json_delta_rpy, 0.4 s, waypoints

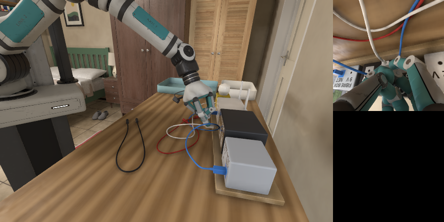R 499 551 898, 51 8 -85, 50 78 37, 24, tips 0 32 89, 11 0 143, -3 -11 124, 8 -14 107, -13 -2 145. Base. Camera 833 140 1162, -75 52 -40, 57 82 1

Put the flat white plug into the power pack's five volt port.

{"arm": {"position": {"x": -5.6, "y": 7.7, "z": -4.8}, "rotation": {"roll": 0.0, "pitch": 0.0, "yaw": -0.2}, "grip": 0.20, "thumb": {"thumb_x": 0.0, "thumb_y": -4.1, "thumb_z": 10.5}, "index": {"index_x": -17.6, "index_y": 0.0, "index_z": -11.7}, "middle": {"middle_x": -9.8, "middle_y": -6.5, "middle_z": -15.7}, "ring": {"ring_x": 4.2, "ring_y": -3.3, "ring_z": -14.1}, "little": {"little_x": 17.4, "little_y": 2.3, "little_z": -12.0}}}
